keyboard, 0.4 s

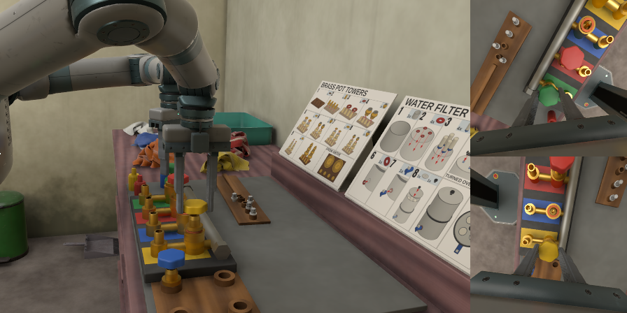R -71 319 826, -1 100 0, 96 1 27, 50. L -158 327 1119, 0 100 -1, -58 -1 -82, 50. Base. Camera 1277, 1 25 97, 100 -4 0

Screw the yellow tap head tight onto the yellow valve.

R> x10 L> z20
